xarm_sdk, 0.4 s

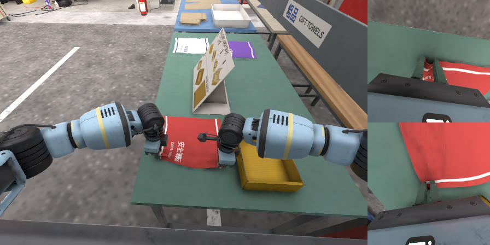R 459 -122 814, 1 1 -100, 100 -2 1, 9. L 491 125 814, 1 1 -100, 100 -9 0, 22. Base. Camera 142 4 1395, 67 3 -75, 5 -100 0
right.set_servo_cartesian([458.6, -122.5, 813.6, 179.7, -0.3, 89.0])
right.set_gripper_position(71)
left.set_servo_cartesian([491.2, 124.9, 813.6, 179.7, -0.4, 84.8])
left.set_gripper_position(168)
base.move(0.0, 0.0, 0.0)

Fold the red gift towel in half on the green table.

right.set_servo_cartesian([458.7, -123.3, 810.6, 179.8, -0.2, 88.9])
right.set_gripper_position(38)
left.set_servo_cartesian([490.8, 125.6, 809.6, 180.2, -0.3, 84.8])
left.set_gripper_position(122)
base.move(-0.1, -0.1, 0.0)
